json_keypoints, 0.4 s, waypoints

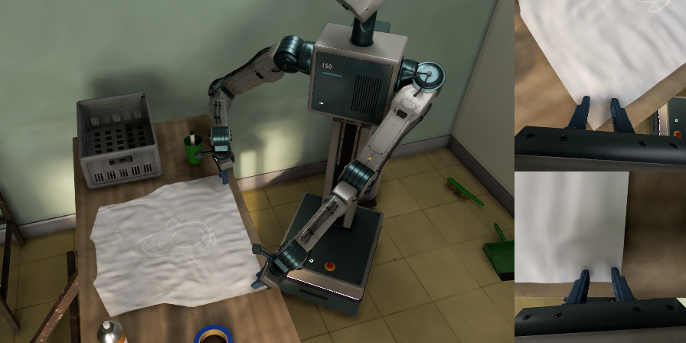R 345 -404 13, 0 0 -100, -71 -70 0, 34. L 739 -103 16, 0 -50 -86, -100 1 0, 32. Camera 1558 217 1298, -68 -27 -68, -37 93 0
{"right": {"points": [345.4, -404.1, 133.3, 364.2, -385.3, 13.2, 325.9, -423.2, 13.3]}, "left": {"points": [738.6, -42.1, 120.1, 712.6, -102.4, 16.3, 764.9, -102.7, 16.5]}}

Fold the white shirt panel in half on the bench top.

{"right": {"points": [349.2, -402.2, 129.8, 365.4, -385.6, 9.7, 332.0, -418.7, 9.9]}, "left": {"points": [736.7, -43.8, 115.0, 711.2, -104.1, 11.5, 760.3, -104.4, 11.2]}}
